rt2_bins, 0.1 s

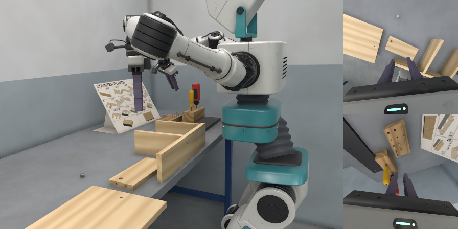R 572 -436 216, -4 -59 -81, 89 -39 25, 20. L 359 290 248, 0 0 -100, 49 -87 0, 44. Base. Camera -149 1071 420, 43 -88 -21, -90 -44 -3

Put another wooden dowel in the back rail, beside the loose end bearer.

0 134 136 115 115 135 147 215 128 128 128 128 128 128 168 128 128 128
